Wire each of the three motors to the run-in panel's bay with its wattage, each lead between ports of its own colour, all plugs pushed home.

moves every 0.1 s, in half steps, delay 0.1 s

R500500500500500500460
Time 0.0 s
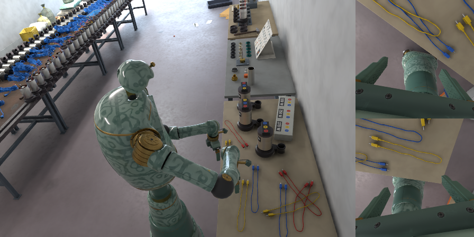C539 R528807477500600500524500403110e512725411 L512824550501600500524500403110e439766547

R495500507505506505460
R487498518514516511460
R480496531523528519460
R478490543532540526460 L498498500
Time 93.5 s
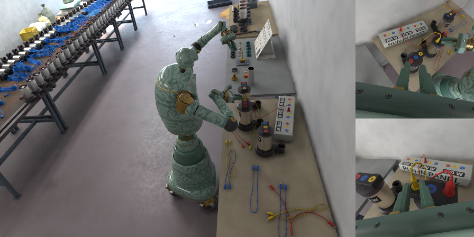C539 R571802661587541526528499404020e540793578 L573749741536572441415500448019e500754795

R532430449488490522500e511428443
R551444432482486531500e501410421
R544468417479486539500
R525496407474488542500
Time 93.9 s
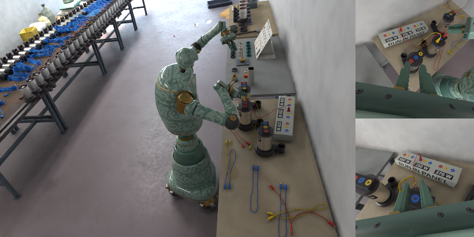C539 R577789649576559526536495407020e541780568 L573749741536572440415500448019e500754795

R503528405470490543500
R487558408468490541500
R477582414466490538500
R474598422465488534500
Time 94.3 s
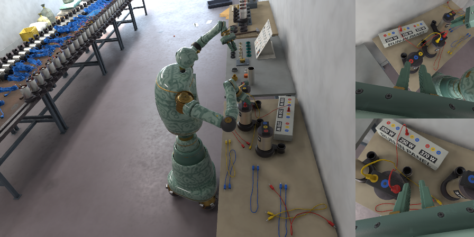C539 R577797629553584516546487412020e535771553 L573750741536572441415500448019e499754795

R475608428466484532500
R478612435464482530500e482538488
R483614440465482526500
R489614439463480524500
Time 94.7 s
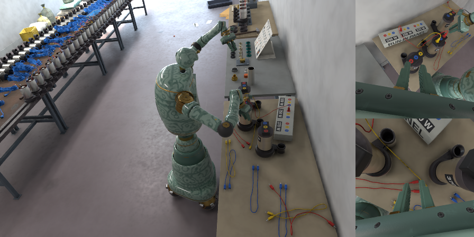C539 R572821614531595498561478423020e529776548 L573749741536572441415500448019e500754795

R493610438463480524500
R497602440463480524500
R500586445464482518500
R500568455469484515500
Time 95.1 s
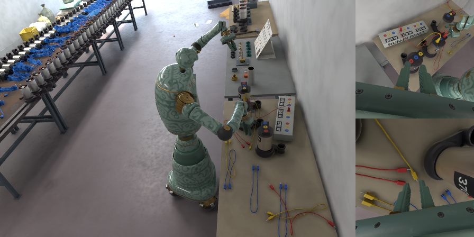C539 R571844601516596475575472441020e528784551 L573749741536572441415500448019e500754795

R500550465478488510500
R502530480487492506500
R500512492
hold
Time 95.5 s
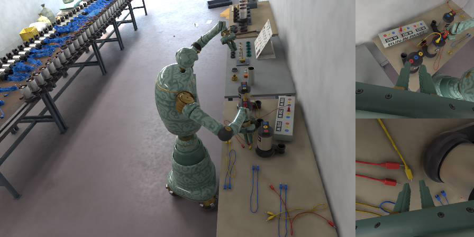C539 R572854595512592462582470451020e529789554 L573749741536572441415500448019e500754795

hold
R502514498500508498500
R503532494500514498500
R503540496500512498500
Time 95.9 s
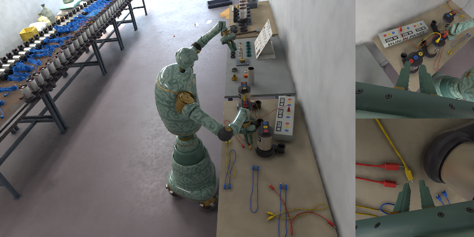C539 R572857594511592462579469447020e529790555 L573749741536572441415500448019e500754795

R502536498500508498500
R500530498500504500500
R498522500
R498516500
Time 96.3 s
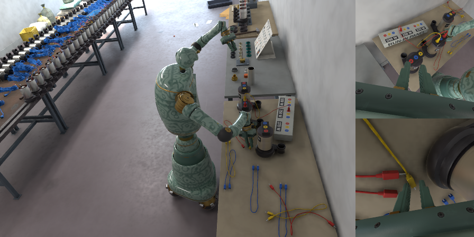C539 R572862594510592461577468444019e528793557 L572749741536572441415500448019e500754795

R498516500502500500481
hold
hold
hold
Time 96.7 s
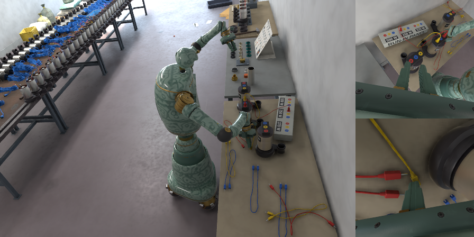C539 R572863595510592462577469444000e528794557 L572750741536572441415500448019e500754795

hold
hold
R503504496500500500518
R503498496
hold
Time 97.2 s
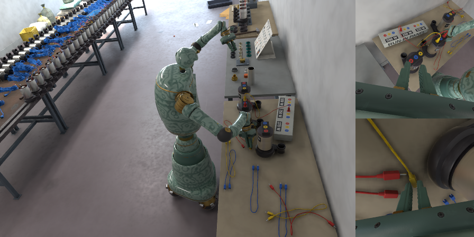C539 R572863594510592462577469444018e528793557 L572749741536572441415500448019e500754795

R500500498
R498506500
R498512500
hold
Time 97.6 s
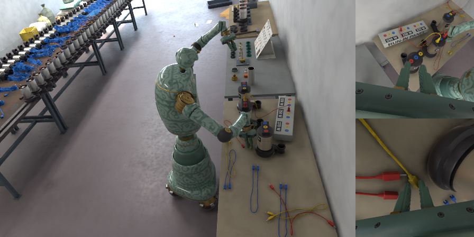C539 R572864594510592462577469444018e528794557 L573749741536572441415500448019e500754795

hold
R498504502500500502482
hold
hold
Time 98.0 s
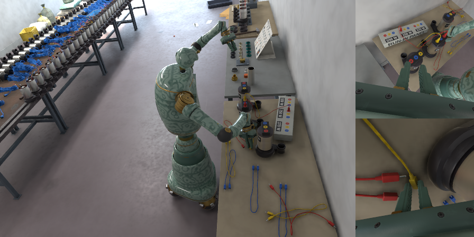C539 R573864594510592461577468444012e528794557 L573749741536572441415500448019e500754795

hold
hold
hold
hold
R494488499
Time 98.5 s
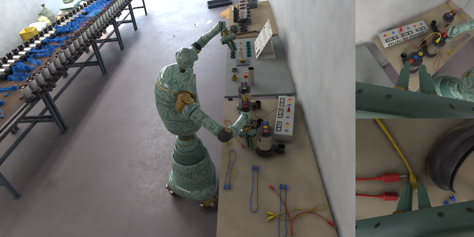C539 R573864594510592461577468444012e528794557 L573749741536572441415500448019e500754795

R489470496502496502500
R478456488500488500500
R461458479500482500500
R449474470500476500500
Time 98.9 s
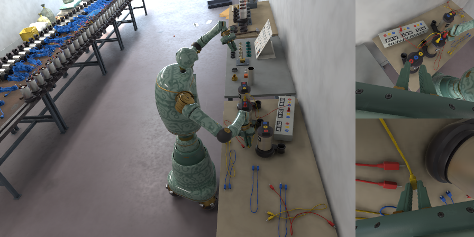C539 R569857593512592462580469449012e527791554 L573749741536572441415500448019e500754795

R441496467500472500500
R445520469498474502500
R458534476498480502500
R474538487500486500500
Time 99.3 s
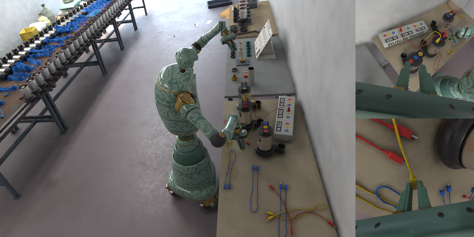C539 R558858586519592465588469465012e517789543 L573749741536572441415500448019e500754795

R487534494500492500510
R494520497
hold
hold
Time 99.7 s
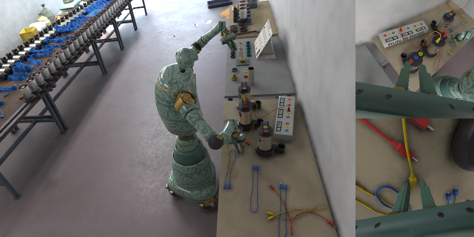C539 R555864585520592466590469470022e513791541 L573749741536572441415500448019e500754795

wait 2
R500478500
R501458504502500502497
R505450519499502514500
R510452534496506530500
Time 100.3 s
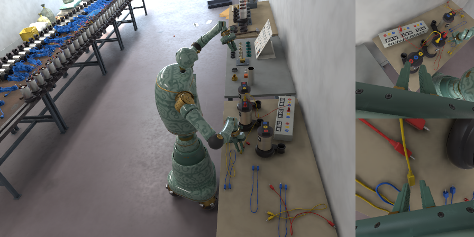C539 R555860585520592466590469469021e514789541 L573749741536572441415500448019e500754795

R514460543497506536500
R514472545497506536500
R509482536498506530500
R507486528498504520500
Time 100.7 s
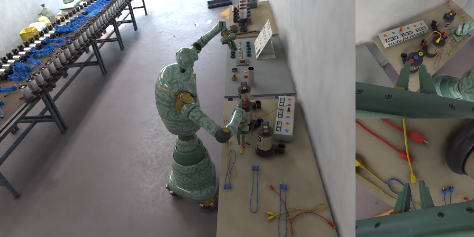C539 R558851593497593464594490466019e527786550 L573750741536572441415500448019e500754795

R504492513498502510500
R501496504
hold
R498500500
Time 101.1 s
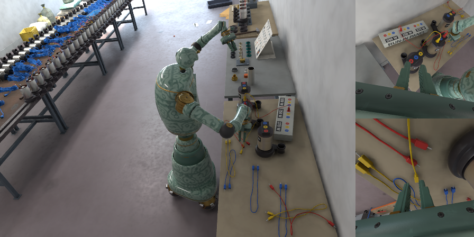C539 R559849597487592463593499464019e532784555 L573749741536572441415500448019e500754795

hold
hold
R494512487500504502500
R491528472498506502500
R487538461495508503500
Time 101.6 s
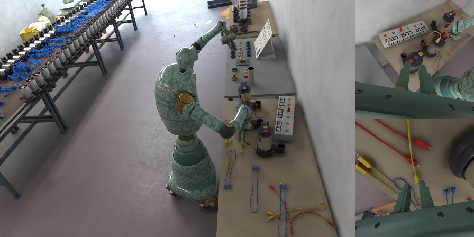C539 R558850596486592463593500463019e531785554 L573749741536572441415500448019e500754795

R485542459493510503500
R488542465496508501500
R491540474498504502500
R493532484
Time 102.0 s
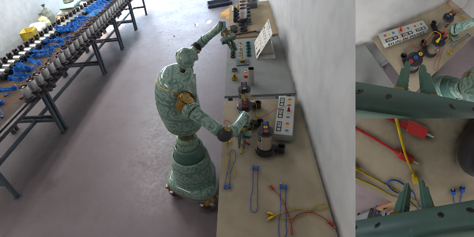C539 R556861587481590461590500457019e526790552 L573749741536572441415500448019e500754795

R497522493
R498512498
hold
hold
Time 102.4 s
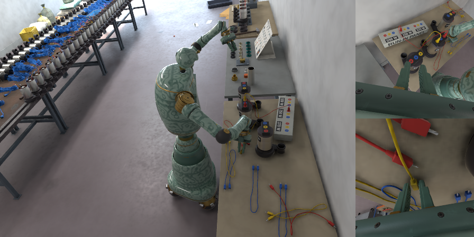C539 R555865586481590461590500457019e525791552 L573749741536572441415500448019e500754795

R500498500500500500481
hold
hold
hold
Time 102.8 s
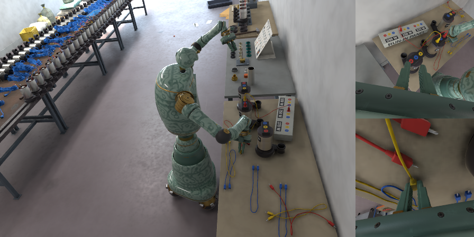C539 R555865586481590461590500457012e525791552 L573749741536572441415500448019e500754795

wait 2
R500476500
R499450504502502498500
R502422513505504497500
R506406523509508496500e511452486
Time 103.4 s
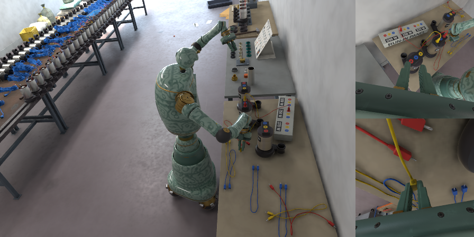C539 R555858587482591462590500456012e526788550 L573749741536572441415500448019e500754795

R511390539516512493500
R517382550520516490500
R524380555523516488500
R532384559523514488500
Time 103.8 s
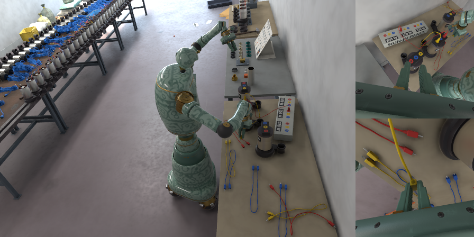C539 R558834595486596475586499448012e528776547 L573749741536572441415500448019e500754795

R542388561525510486500
R550394560525508484500e521460518
R553404557523506484500
R548420550519506485500
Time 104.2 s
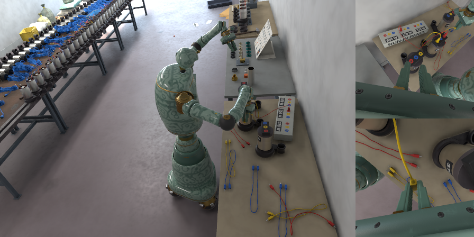C539 R569808609496600495581500442012e534763551 L573750741536572441415500448019e500754795

R538438538514504488500
R526458525512502492500
R512478512
R503492505
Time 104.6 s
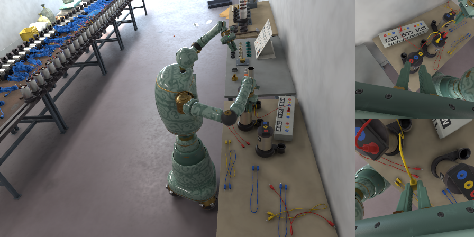C539 R575799615502600503580500440012e536759553 L573749741536572441415500448019e500754795

hold
hold
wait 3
R500502498
hold
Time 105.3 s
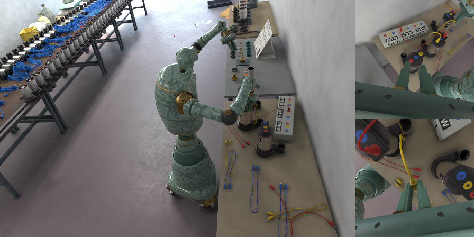C539 R575798615502600503580500440012e536759554 L573749741536572441415500448019e500754795

hold
R498498500
hold
R500504500 L500504500
R500516500e501496496 L500518500e506522499
R500534500e503500493 L502534500e510542500
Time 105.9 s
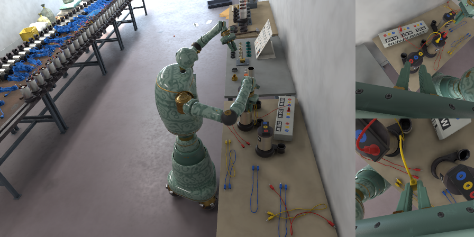C539 R575799615502600503580500440012e536759554 L573750741536572441415500448019e500755795

R502548500e506514491 L504548501500500502500e510552502
R502554500e507524493 L502554498e506554503
R500546500e507526493 L500548498e504550503
R498540500e507526493 L498540500e506546503
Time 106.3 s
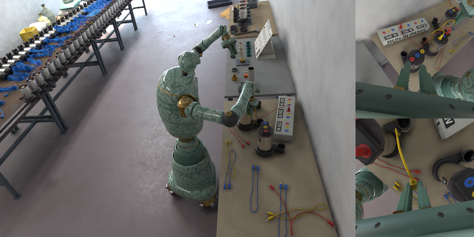C539 R576809615502600503580500440012e537762552 L574760741535572440415499448019e501765795

R498540500e509528494 L498538500e506546503
R498542500500500502500e509530494 L498542500e504548503
R498536500e509526496 L496536499e506546503
R498520500500500500500e507516495 L494522501e510540500
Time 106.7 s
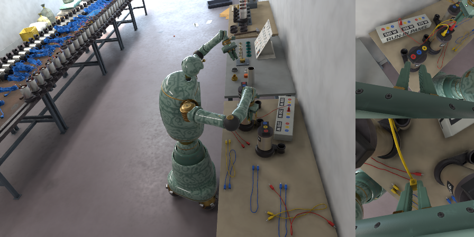C539 R576820615501600503580501440012e540769550 L574770741535572441415499448019e502777796

R496506499500500498500e501502496 L494508501500500498500e508524501
L496500499
hold
hold
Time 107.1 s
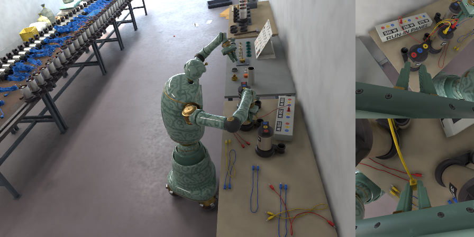C539 R575821615502600503580500440012e540770550 L573772741536572441415500448019e503781796

hold
R522502512507502495500
R546502527512506490500
R570502539519508485500
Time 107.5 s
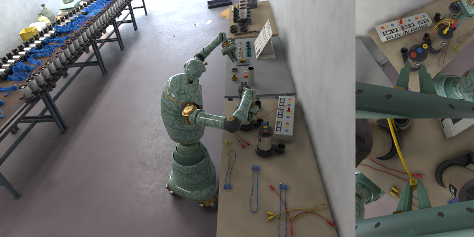C539 R577821616503600505580500440012e540770550 L573772741536572441415500448019e503780796

R588502551524510478500
R607502559529514473500
R618502565532514469500
R622504567533514467500
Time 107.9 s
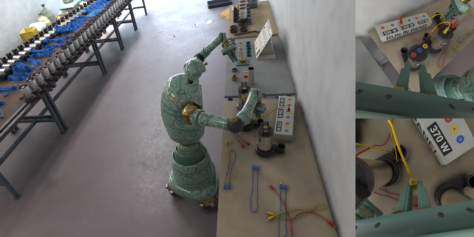C539 R595822626518596520575500434012e545777556 L573772741536572441415500448019e503780796

R624504568533516467500
R622506565531516467500
R620508563529516465500
R620512563529514463500
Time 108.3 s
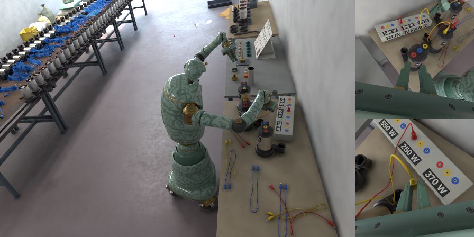C539 R625823642543581539566501425012e553790570 L573772741536572441415500448019e503780796

R617514562527514464500
R600526553522512470500
R578536541517510475500
R550548528
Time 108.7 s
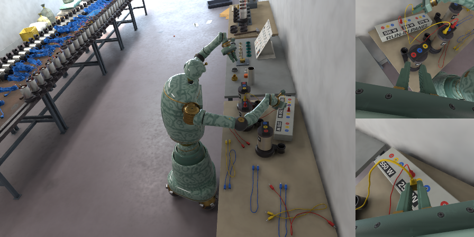C539 R646827654561564547560501420012e555797583 L573772741536572441415500448019e503780796

R525556517
R512552510
R509542508500502498500
R506524503
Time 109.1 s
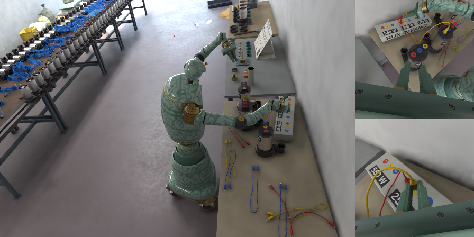C539 R653838658566558547558500419012e555803593 L573772741536572441415500448019e503781796

hold
hold
hold
hold
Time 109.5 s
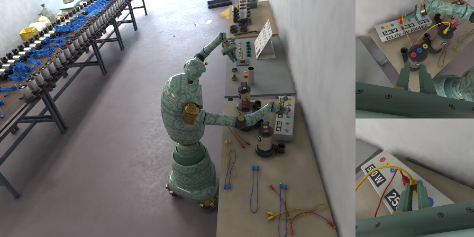C539 R654841658567558547557500418012e555804595 L573772741536572441415500448019e503780796

hold
hold
hold
hold
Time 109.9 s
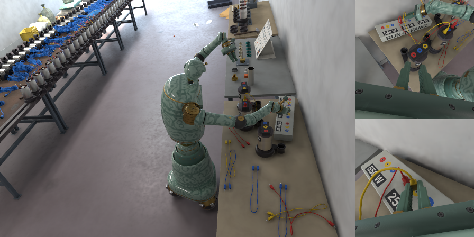C539 R654841658567558547557500418012e555804595 L573772741536572441415500448019e503781796

hold
hold
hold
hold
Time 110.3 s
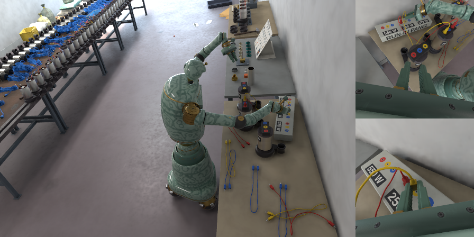C539 R654841658567558547557500418012e555804595 L573772741536572441415500448019e503781796

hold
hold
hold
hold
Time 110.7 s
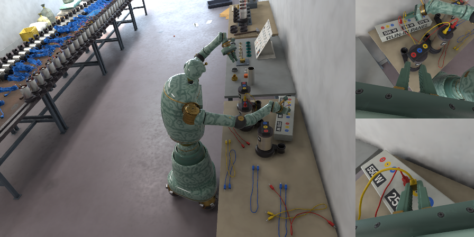C539 R654841658567558547557500418012e555804595 L573772741536572441415500448019e503781796

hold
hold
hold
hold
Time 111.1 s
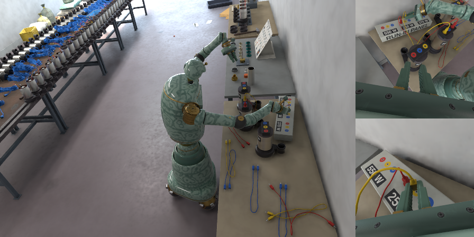C539 R654841658567558547557500418012e555804595 L573772741536572441415500448019e503781796

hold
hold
R500510502
R499518504
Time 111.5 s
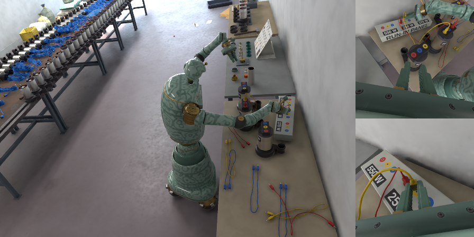C539 R654841658567558547557500418012e555804595 L573772741536572441415500448019e503781796

R499518504
R500514502
R500510500
R498510500
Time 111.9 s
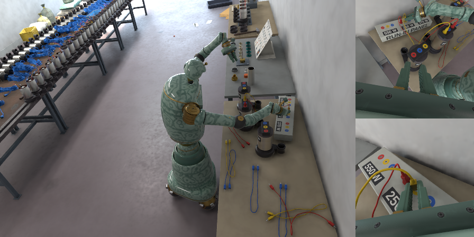C539 R654845659567558547557500418012e555806598 L573772741536572441415500448019e503781796

hold
hold
hold
R498508500
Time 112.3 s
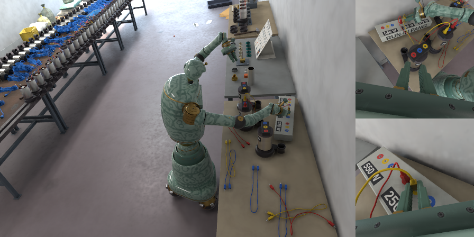C539 R655846659568557547557500418012e555806598 L573772741536572441415500448019e503781796

R500514500499498504500
R500520502497498506500
R500522502
R500524502497500504500
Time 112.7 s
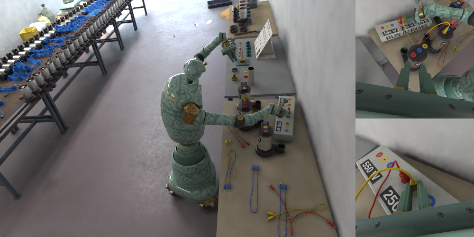C539 R655848659566558547558500419012e555806600 L572772741536572441415500448019e503780796

R500526502497500506500
R500524502
hold
R500518500497500504500
R498510500500500502500
